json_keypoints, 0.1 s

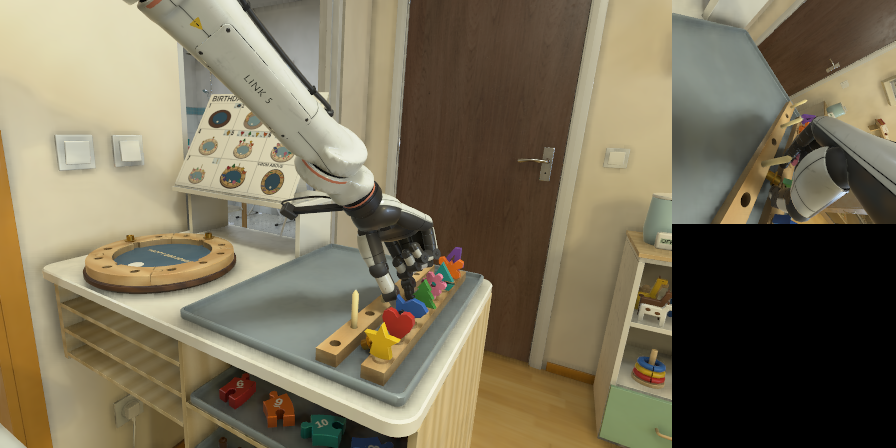R 662 -172 44, 2 -37 -93, 100 1 2, 18, tips 21 39 176, 22 95 178, 9 62 105, -14 57 94, -31 56 85. Base. Camera 53 -385 326, 84 49 -24, 51 -86 4
{"arm": {"points": [658.8, -127.3, 155.7, 642.6, -172.2, 44.0, 680.6, -171.9, 44.8], "thumb": [21.0, 38.9, 176.1], "index": [21.9, 94.7, 178.4], "middle": [9.2, 61.7, 105.2], "ring": [-13.9, 57.1, 93.7], "little": [-30.5, 55.6, 84.5]}, "base": [0.0, 0.0, 0.000]}

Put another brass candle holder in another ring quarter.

{"arm": {"points": [658.1, -127.5, 146.1, 642.1, -172.6, 34.4, 680.2, -172.2, 35.3], "thumb": [20.9, 39.0, 176.1], "index": [21.7, 94.4, 177.6], "middle": [9.1, 61.8, 105.4], "ring": [-13.9, 57.3, 93.4], "little": [-30.2, 55.7, 84.5]}, "base": [0.1, 0.1, 0.000]}
